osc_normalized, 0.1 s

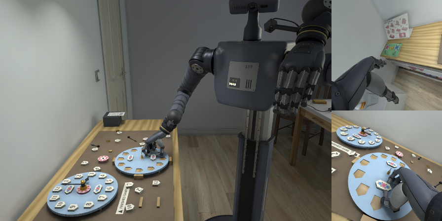R 319 -331 38, 23 19 -95, 65 -76 0, 11, tips 17 29 106, 18 64 108, 6 45 63, -10 43 56, -22 42 51. L 475 268 456, 0 0 -100, -100 0 0, 96, tips 15 12 123, 21 -106 124, 4 -106 125, -12 -107 122, -28 -104 102. Base. Camera 1042 403 607, -71 -64 -30, -66 75 -2

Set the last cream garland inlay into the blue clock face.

[0.000, 0.000, -0.003, 0.000, 0.000, 0.000, 1.00, 0.000, 0.000, 0.000, 0.000, 0.000, 0.000, 0.000, 0.000, 0.000, 0.000, 0.000, 0.000, 0.000, 0.000, 0.000, 0.000, 0.000, 0.000, 0.000, 0.000, 0.000, -1.00, 0.000, 0.000, 0.000, 0.000, 0.000, 0.000, 0.000, 0.000, 0.000, 0.000, 0.000, 0.000, 0.000, 0.000, 0.000, 0.000, 0.000, 0.000]
